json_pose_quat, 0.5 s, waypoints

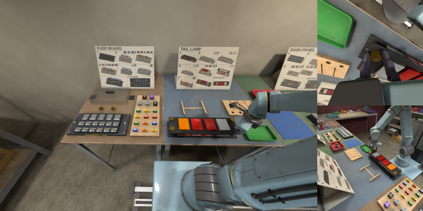R 310 -227 72, 0 1 -100, -66 75 0, 25. Base. Camera 18 186 575, 66 1 -76, 2 -100 0
{"arm": {"position": [0.310, -0.227, 0.072], "rotation": [0.001, -0.351, 0.936, 0.002], "gripper": 0.025}, "base": [0.000, 0.000, 0.000]}

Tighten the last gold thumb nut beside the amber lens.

{"arm": {"position": [0.303, -0.229, 0.072], "rotation": [-0.002, -0.046, 0.999, 0.004], "gripper": 0.014}}
